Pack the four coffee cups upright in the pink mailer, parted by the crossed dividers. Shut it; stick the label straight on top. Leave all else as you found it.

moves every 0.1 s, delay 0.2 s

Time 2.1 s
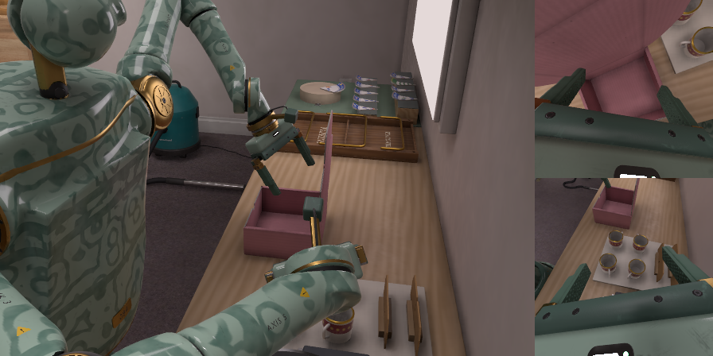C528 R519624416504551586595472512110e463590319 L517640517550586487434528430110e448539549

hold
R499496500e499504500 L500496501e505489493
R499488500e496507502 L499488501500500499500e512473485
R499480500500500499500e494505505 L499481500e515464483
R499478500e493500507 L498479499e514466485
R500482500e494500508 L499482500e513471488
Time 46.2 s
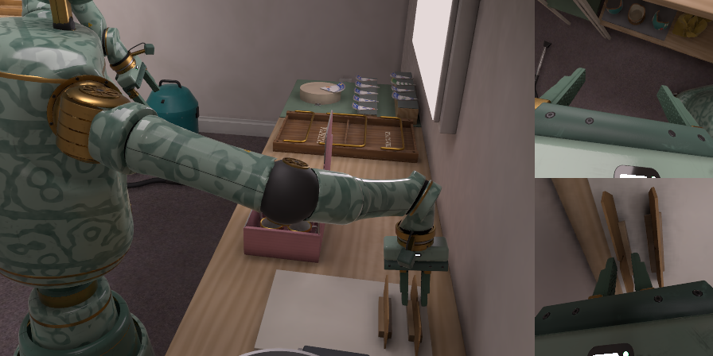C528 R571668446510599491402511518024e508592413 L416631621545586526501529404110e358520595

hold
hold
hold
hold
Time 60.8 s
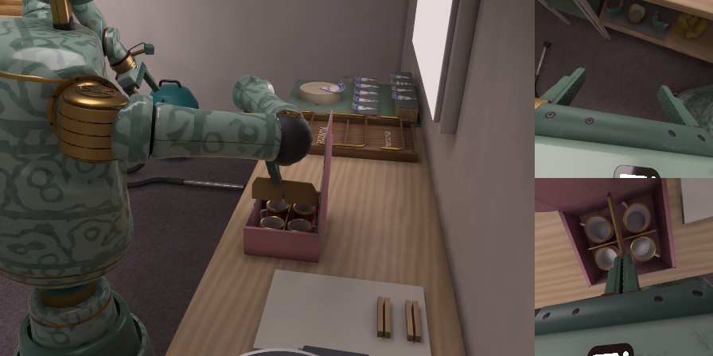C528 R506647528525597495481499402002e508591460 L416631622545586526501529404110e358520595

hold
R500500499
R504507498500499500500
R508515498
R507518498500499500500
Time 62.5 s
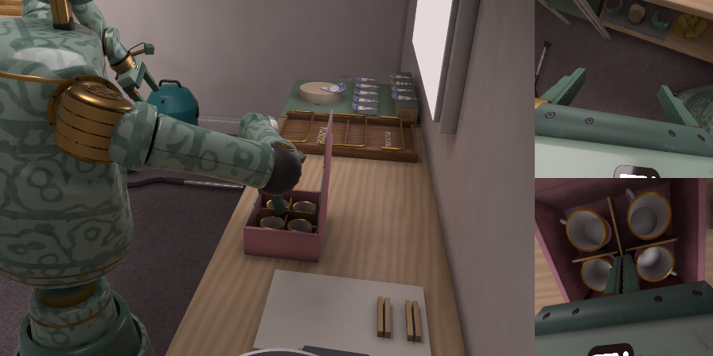C528 R509670528525597495483500401013e504606459 L416631621545586526501529404110e358520595

hold
hold
R500497500
R499488500501500499500
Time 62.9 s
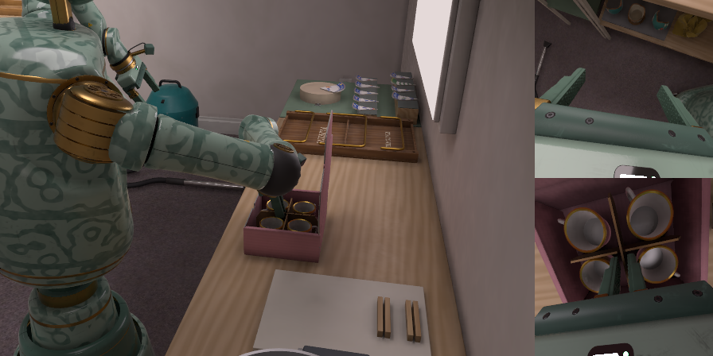C528 R509670528525597495483500401013e504606459 L416631621545586526501529404110e358520595

R499477501502500499500
R497470502506500499500
R494466503510500498500
R492464504513500498500
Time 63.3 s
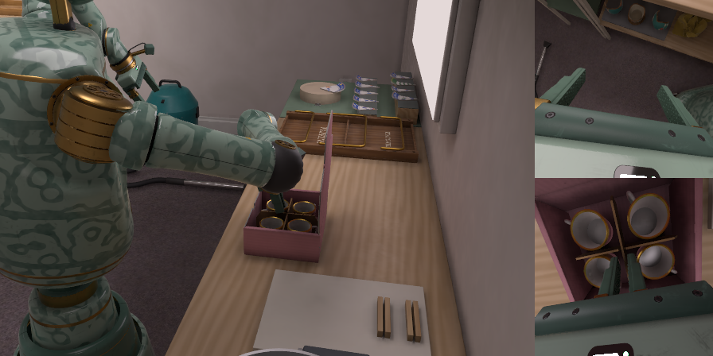C528 R509663528526597498483502401013e506602457 L416631621545586526501529404110e358520595

R493467504512500498500
R496480503508500499500
R499493501
hold
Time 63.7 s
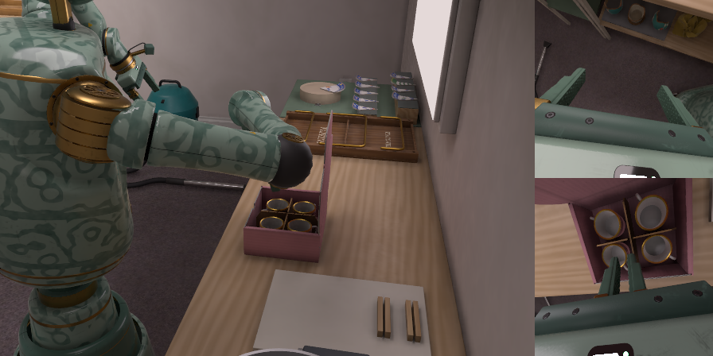C528 R506649530529595515484520403013e509597451 L416631621545586526501529404110e358520595

hold
hold
B500505494
B501512483
B502521471
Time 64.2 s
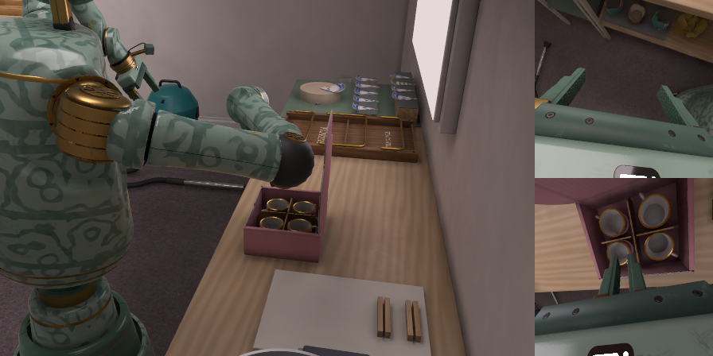C528 R506648530529594516484521404013e508597451 L416631621545586526501529404110e358520596

B504530461
B505537451
B506543442
B506547436
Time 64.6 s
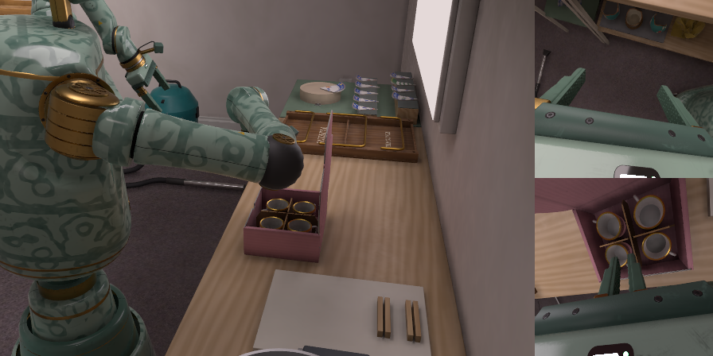C528 R506648528530594513474521406013e500598449 L426630628547586522492529405110e368520610

B507550432
R500499500 B508553428
B508553428
B508554428
